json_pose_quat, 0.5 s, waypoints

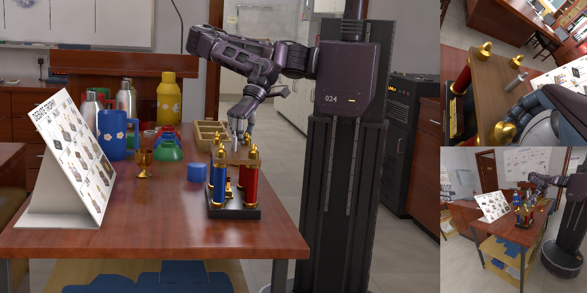R 425 -209 928, 1 -1 -100, 94 -33 1, 11, tips 10 22 104, 21 51 105, 5 41 101, -8 36 47, -18 35 43. Base. Camera 1763 229 1245, -91 -34 -23, -36 93 5
{"arm": {"position": [0.425, -0.209, 0.928], "rotation": [0.004, 0.817, 0.577, 0.000], "gripper": 0.011, "thumb": [0.010, 0.022, 0.104], "index": [0.021, 0.051, 0.105], "middle": [0.005, 0.041, 0.101], "ring": [-0.008, 0.036, 0.047], "little": [-0.018, 0.035, 0.043]}, "base": [0.000, 0.000, 0.000]}

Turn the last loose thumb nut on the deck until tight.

{"arm": {"position": [0.427, -0.207, 0.929], "rotation": [0.003, 0.816, 0.578, 0.000], "gripper": 0.033, "thumb": [0.013, 0.014, 0.104], "index": [0.020, 0.060, 0.105], "middle": [0.006, 0.060, 0.105], "ring": [-0.008, 0.034, 0.052], "little": [-0.017, 0.033, 0.048]}}
